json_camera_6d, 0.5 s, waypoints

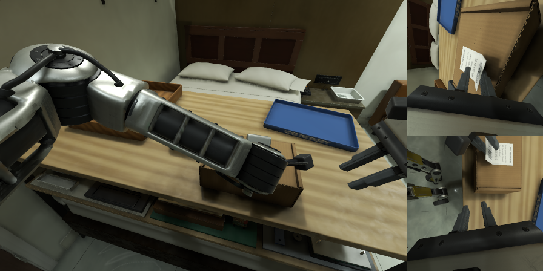R 288 76 335, -36 57 74, 6 -77 63, 28. L 125 63 459, 21 8 97, -18 98 -4, 22. Base. Head 2 39. Camera 1289, 0 -78 -62
{"right": {"position": [0.288, 0.076, 0.335], "rotation": [-0.931, -0.273, -0.242, 0.064, -0.775, 0.629], "gripper": 0.028}, "left": {"position": [0.125, 0.063, 0.459], "rotation": [0.961, 0.165, -0.220, -0.178, 0.983, -0.039], "gripper": 0.022}, "base": [0.000, 0.000, 0.000], "head": [0.026, 0.673]}

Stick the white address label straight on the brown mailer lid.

{"right": {"position": [0.288, 0.076, 0.335], "rotation": [-0.931, -0.273, -0.242, 0.064, -0.775, 0.629], "gripper": 0.028}, "left": {"position": [0.119, 0.076, 0.439], "rotation": [0.961, 0.166, -0.220, -0.179, 0.983, -0.040], "gripper": 0.022}, "base": [0.000, 0.000, 0.000], "head": [0.028, 0.673]}
